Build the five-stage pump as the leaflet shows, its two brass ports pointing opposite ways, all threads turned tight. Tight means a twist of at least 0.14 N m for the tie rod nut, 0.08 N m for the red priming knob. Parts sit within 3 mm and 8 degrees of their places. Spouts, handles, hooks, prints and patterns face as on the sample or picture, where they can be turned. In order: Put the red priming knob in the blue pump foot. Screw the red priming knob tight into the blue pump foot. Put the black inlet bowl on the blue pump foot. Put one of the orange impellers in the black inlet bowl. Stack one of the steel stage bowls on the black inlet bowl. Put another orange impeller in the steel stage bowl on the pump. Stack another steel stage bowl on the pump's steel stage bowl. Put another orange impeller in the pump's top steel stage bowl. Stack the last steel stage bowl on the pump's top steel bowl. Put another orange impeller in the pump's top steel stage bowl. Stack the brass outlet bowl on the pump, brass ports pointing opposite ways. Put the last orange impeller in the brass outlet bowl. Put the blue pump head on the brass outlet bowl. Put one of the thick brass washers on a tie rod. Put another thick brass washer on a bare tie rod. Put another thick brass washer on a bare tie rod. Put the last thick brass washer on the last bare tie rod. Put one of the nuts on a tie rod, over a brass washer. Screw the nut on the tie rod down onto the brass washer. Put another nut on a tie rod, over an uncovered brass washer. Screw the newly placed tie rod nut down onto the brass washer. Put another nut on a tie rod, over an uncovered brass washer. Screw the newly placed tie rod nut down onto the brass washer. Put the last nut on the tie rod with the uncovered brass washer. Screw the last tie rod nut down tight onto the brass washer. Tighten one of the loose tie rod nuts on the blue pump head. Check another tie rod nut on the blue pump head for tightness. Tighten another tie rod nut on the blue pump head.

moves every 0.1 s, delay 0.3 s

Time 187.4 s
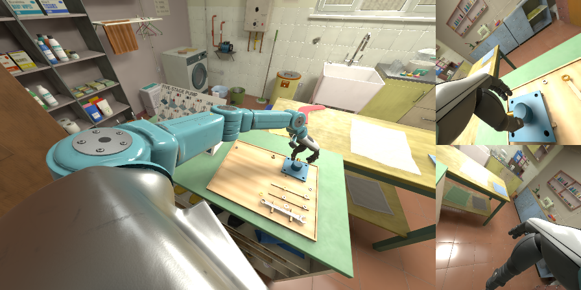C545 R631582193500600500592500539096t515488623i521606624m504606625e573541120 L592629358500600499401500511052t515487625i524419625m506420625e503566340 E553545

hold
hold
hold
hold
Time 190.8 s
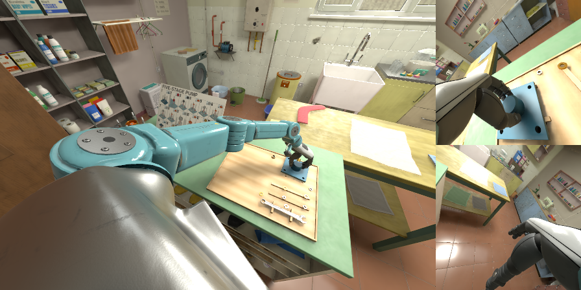C545 R631582192500600500592500539096t515488623i521606624m504606625e573541120 L591641359501600500401500511035t515478624i524427625m505428625e506571335 E553545

L501483501500496500500t501484496i498509498m501508498e492489512
L501487500500490500500t501487497i498507498m501506498
L500492499500485500500t501489498i499506499m501505498
L500495499500482500500t501485497i499509498m500508497
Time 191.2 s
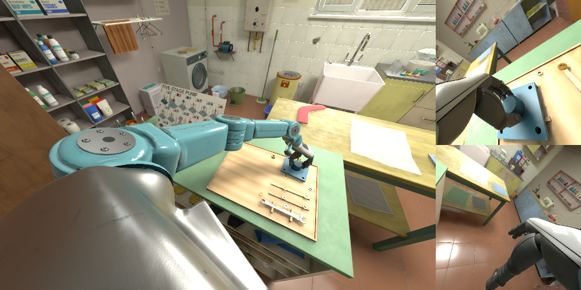C545 R631582192500600500592500539096t515488623i521606624m504606625e573541119 L591639359500600501401500511036t515479624i524427625m506428625e505571336 E553545

L500497500499480499500t502476494i498513497m500512496
L500498500499480499500t503468490i498517496m499516495
L500499500500480500500t503467490
L501498499500480500500i498517496
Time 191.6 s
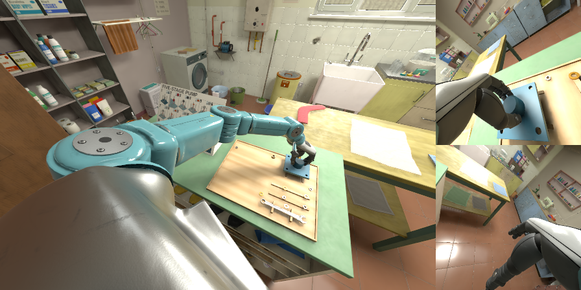C545 R631581192500600500592500539096t515488623i521606624m504606625e573541119 L591635359500600501400500491037t515480624i524427625m506428625e501567341 E553545

L501498499500480500500t503469490i498516496
L500498499500481500500t502473492i498514497m500513496
L500498499500481500500t502477494i498512497m501510497e506498497
L500499500500480500500t502481496i498510498m501509498
